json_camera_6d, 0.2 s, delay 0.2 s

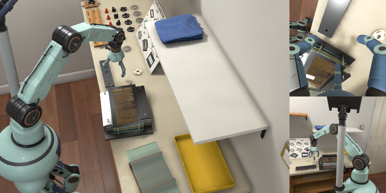R -163 -154 2022, -4 68 73, 98 -13 17, 98, tips 0 -57 147, 49 29 147, -49 28 147. Base. Camera 1491, -3 -68 -73
{"arm": {"position": [-0.163, -0.154, 2.022], "rotation": [-0.211, -0.718, 0.664, 0.977, -0.129, 0.171], "gripper": 0.098, "thumb": [0.000, -0.057, 0.147], "index": [0.049, 0.029, 0.147], "middle": [-0.049, 0.028, 0.147]}, "base": [0.000, 0.000, 0.000]}

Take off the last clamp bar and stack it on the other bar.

{"arm": {"position": [-0.094, -0.090, 1.955], "rotation": [-0.187, -0.717, 0.671, 0.982, -0.114, 0.152], "gripper": 0.098, "thumb": [0.000, -0.057, 0.147], "index": [0.049, 0.029, 0.147], "middle": [-0.049, 0.028, 0.147]}, "base": [0.000, 0.000, 0.000]}
